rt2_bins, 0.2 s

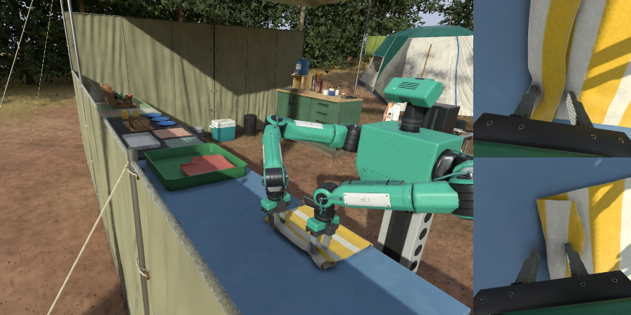R 612 -133 33, -17 1 -99, -99 0 17, 43. L 578 61 31, 0 1 -100, -100 1 0, 50. Base. Camera 1278 626 670, -49 -80 -34, -86 51 3

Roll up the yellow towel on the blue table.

0 129 128 126 128 129 128 149 128 128 128 128 128 128 140 128 128 128
